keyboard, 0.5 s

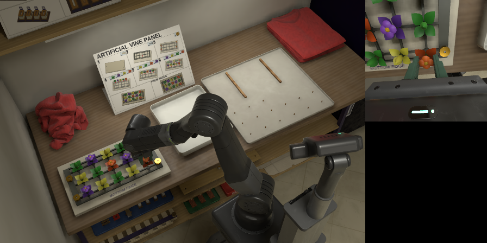R -222 1432 920, 0 100 0, 89 0 45, 29. Base. Camera 1520, -4 79 61, 100 5 0

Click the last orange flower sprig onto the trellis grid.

> d2 f4 x29
